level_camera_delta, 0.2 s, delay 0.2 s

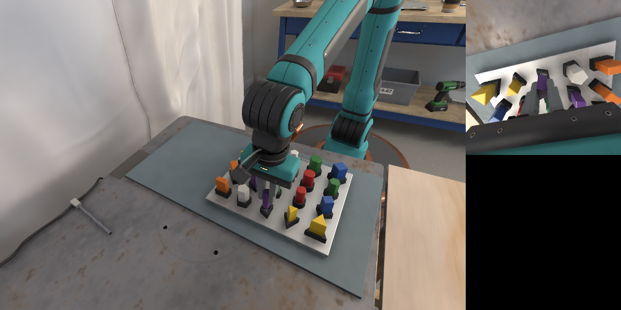R 54 425 344, -1 100 0, -85 -1 52, 15. Camera 1244, -4 65 75, 100 6 0

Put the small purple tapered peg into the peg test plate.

R499510502500500499485
